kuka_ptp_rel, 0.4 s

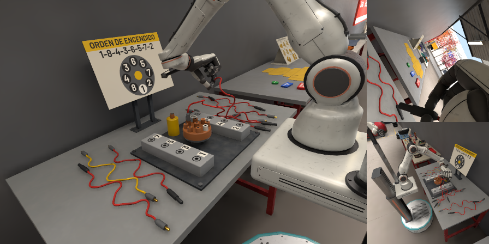R joints -2 31 104 -97 99 77, 555 -220 1042, -36 -49 -79, 25 -87 42, 1, tips 24 50 154, 26 80 156, 9 64 89, -14 61 80, -31 59 72. Torso joints 587. Base. Camera -5 645 1328, 61 -67 -43, -76 -64 -7

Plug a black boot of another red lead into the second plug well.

PTP_REL {A1 -4.14, A2 -6.70, A3 15.74, A4 -1.43, A5 -3.83, A6 -9.94}
GRIP(0.5)
